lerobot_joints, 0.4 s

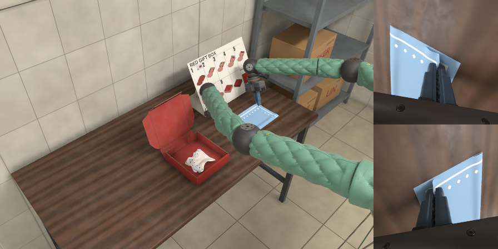R joints 72 30 -84 53 102 -102 -61, 902 -288 21, -51 20 -84, -85 4 53, 2. L joints 77 5 -96 40 112 -97 -56, 914 -29 20, -53 -14 -84, 85 -4 -53, 2. Torso joints 710. Base. Camera 147 1037 1214, 52 -52 -68, -71 -70 0
{"right_j1.pos": 72.2, "right_j2.pos": 30.5, "right_j3.pos": -83.8, "right_j4.pos": 53.4, "right_j5.pos": 102.0, "right_j6.pos": -101.9, "right_j7.pos": -61.0, "right_grip.pos": 2, "left_j1.pos": 77.1, "left_j2.pos": 5.1, "left_j3.pos": -96.2, "left_j4.pos": 39.7, "left_j5.pos": 112.3, "left_j6.pos": -96.5, "left_j7.pos": -56.2, "left_grip.pos": 2, "t1.pos": 709.8, "forward.pos": 0.0, "left.pos": 0.0, "turn_left.pos": 0.0}

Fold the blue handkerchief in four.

{"right_j1.pos": 72.3, "right_j2.pos": 30.4, "right_j3.pos": -83.6, "right_j4.pos": 53.2, "right_j5.pos": 102.1, "right_j6.pos": -102.3, "right_j7.pos": -61.0, "right_grip.pos": 16, "left_j1.pos": 77.3, "left_j2.pos": 5.0, "left_j3.pos": -96.0, "left_j4.pos": 39.3, "left_j5.pos": 112.3, "left_j6.pos": -96.9, "left_j7.pos": -56.3, "left_grip.pos": 16, "t1.pos": 709.7, "forward.pos": 0.1, "left.pos": -0.1, "turn_left.pos": 0.0}
